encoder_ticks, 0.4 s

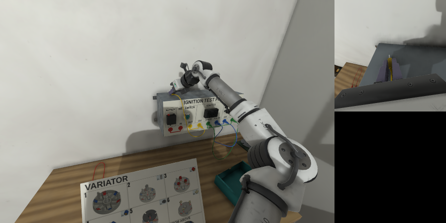R joints 60 110 -65 75 -65 64 -11, 887 -77 470, 67 46 -58, 57 -82 1, 11. Torso joints 667. Base. Camera 263 -6 632, 91 -6 -41, -7 -100 0
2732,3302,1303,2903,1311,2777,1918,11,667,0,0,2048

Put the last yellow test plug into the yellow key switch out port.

2871,3297,1369,3045,1316,2742,1991,0,667,0,0,2048
